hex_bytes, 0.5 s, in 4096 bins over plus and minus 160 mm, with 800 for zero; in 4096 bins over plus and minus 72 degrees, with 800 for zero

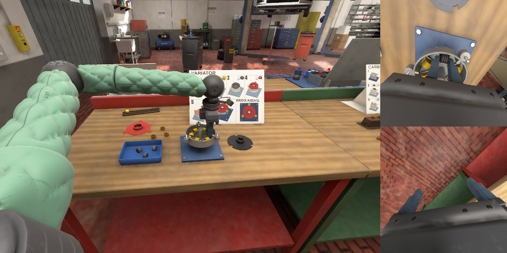R 786 281 140, 0 100 0, -86 0 51, 110. L 81 421 612, 0 100 0, 8 0 -100, 21. Head 31 32. Camera 504, 0 54 84, 100 1 0

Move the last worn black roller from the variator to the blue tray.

8008008008008008000008068047067FF7FD800FFF800800
